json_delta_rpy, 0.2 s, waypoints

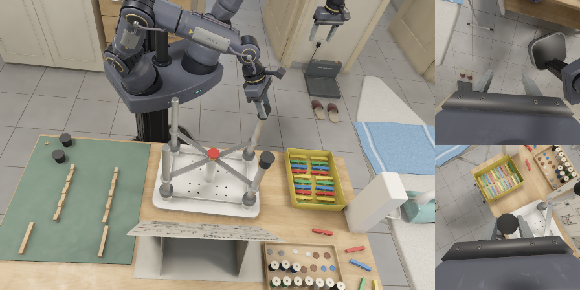R 534 82 330, 41 25 -88, 51 -86 -1, 42. L 366 507 382, 0 0 -100, -46 -89 0, 65. Base. Camera 981 -544 1061, -44 43 -79, 57 81 13

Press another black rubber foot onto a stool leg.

{"right": {"position": {"x": 0.4, "y": 0.2, "z": 3.1}, "rotation": {"roll": 0.0, "pitch": 0.2, "yaw": 0.0}, "grip": 0.30}, "left": {"position": {"x": -0.4, "y": -0.3, "z": 0.3}, "rotation": {"roll": 0.1, "pitch": 0.0, "yaw": 0.0}}}
